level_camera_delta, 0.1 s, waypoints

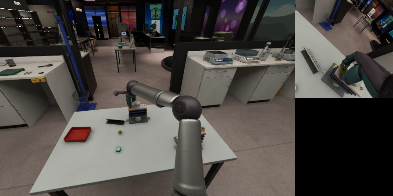R -128 521 698, 1 100 -1, -32 1 95, 17, tips 16 32 124, 23 65 125, 6 64 125, -10 40 63, -21 39 57. Base. Camera 672, 0 54 84, 100 0 0

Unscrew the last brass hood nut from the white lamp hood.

R501499501501447501486t501522491i498488496m500487495r500500498l501501498 B500500500
